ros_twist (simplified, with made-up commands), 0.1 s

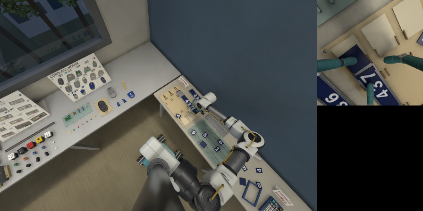R 529 84 17, -6 18 -98, -29 94 18, 64, tips 0 -37 191, 34 19 192, -34 20 191. Base. Camera 21 35 1145, 26 25 -93, 69 -72 0

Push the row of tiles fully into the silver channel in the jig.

twist: {linear: {x: 0.003, y: -0.004, z: 0.007}, angular: {x: 0.00, y: 0.00, z: 0.00}}
gripper: {position: 0.066}
thumb: {thumb_x: 0.000, thumb_y: 0.000, thumb_z: 0.000}
index: {index_x: 0.000, index_y: 0.000, index_z: 0.000}
middle: {middle_x: 0.000, middle_y: 0.000, middle_z: 0.000}
cmd_vel: {linear: {x: 0.000, y: 0.000}, angular: {z: 0.00}}
